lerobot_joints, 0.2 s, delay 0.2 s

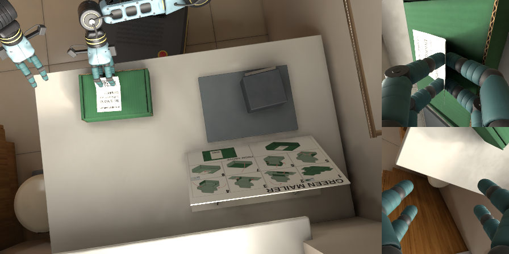R joints 20 52 -42 129 35 -82 10, 432 -184 970, 41 9 -91, 62 71 35, 75, tips 18 -45 131, 19 46 131, -19 46 131, -19 -46 131. L joints 16 13 -67 102 -23 -88 78, 425 19 888, 67 14 -73, -72 -14 -68, 0, tips 19 6 129, 19 -6 130, -19 -7 130, -19 5 130. Torso joints 811. Base. Camera 685 307 2134, -12 -1 -99, -10 99 0
{"right_j1.pos": 20.0, "right_j2.pos": 52.3, "right_j3.pos": -42.3, "right_j4.pos": 129.3, "right_j5.pos": 34.8, "right_j6.pos": -82.0, "right_j7.pos": 9.8, "right_grip.pos": 67, "right_thumb_x.pos": 18.1, "right_thumb_y.pos": -45.2, "right_thumb_z.pos": 131.0, "right_index_x.pos": 18.6, "right_index_y.pos": 45.6, "right_index_z.pos": 130.7, "right_middle_x.pos": -18.6, "right_middle_y.pos": 45.5, "right_middle_z.pos": 131.1, "right_ring_x.pos": -18.6, "right_ring_y.pos": -45.7, "right_ring_z.pos": 131.2, "left_j1.pos": 16.2, "left_j2.pos": 12.6, "left_j3.pos": -67.3, "left_j4.pos": 102.4, "left_j5.pos": -22.6, "left_j6.pos": -88.4, "left_j7.pos": 78.0, "left_grip.pos": 0, "left_thumb_x.pos": 18.8, "left_thumb_y.pos": 5.5, "left_thumb_z.pos": 129.3, "left_index_x.pos": 18.6, "left_index_y.pos": -6.3, "left_index_z.pos": 129.7, "left_middle_x.pos": -18.6, "left_middle_y.pos": -7.0, "left_middle_z.pos": 129.8, "left_ring_x.pos": -18.6, "left_ring_y.pos": 4.5, "left_ring_z.pos": 129.8, "t1.pos": 810.9, "forward.pos": 0.0, "left.pos": 0.0, "turn_left.pos": 0.0}

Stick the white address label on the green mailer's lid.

{"right_j1.pos": 20.0, "right_j2.pos": 52.3, "right_j3.pos": -42.3, "right_j4.pos": 129.3, "right_j5.pos": 34.8, "right_j6.pos": -82.0, "right_j7.pos": 9.8, "right_grip.pos": 67, "right_thumb_x.pos": 18.1, "right_thumb_y.pos": -45.4, "right_thumb_z.pos": 131.0, "right_index_x.pos": 18.6, "right_index_y.pos": 45.7, "right_index_z.pos": 130.7, "right_middle_x.pos": -18.6, "right_middle_y.pos": 45.9, "right_middle_z.pos": 130.9, "right_ring_x.pos": -18.6, "right_ring_y.pos": -46.1, "right_ring_z.pos": 131.2, "left_j1.pos": 16.6, "left_j2.pos": 12.5, "left_j3.pos": -66.7, "left_j4.pos": 102.4, "left_j5.pos": -22.0, "left_j6.pos": -88.4, "left_j7.pos": 77.3, "left_grip.pos": 1, "left_thumb_x.pos": 18.8, "left_thumb_y.pos": 8.9, "left_thumb_z.pos": 129.4, "left_index_x.pos": 18.6, "left_index_y.pos": -9.5, "left_index_z.pos": 129.8, "left_middle_x.pos": -18.6, "left_middle_y.pos": -10.3, "left_middle_z.pos": 130.0, "left_ring_x.pos": -18.6, "left_ring_y.pos": 7.9, "left_ring_z.pos": 129.9, "t1.pos": 810.9, "forward.pos": 0.1, "left.pos": -0.1, "turn_left.pos": 0.0}
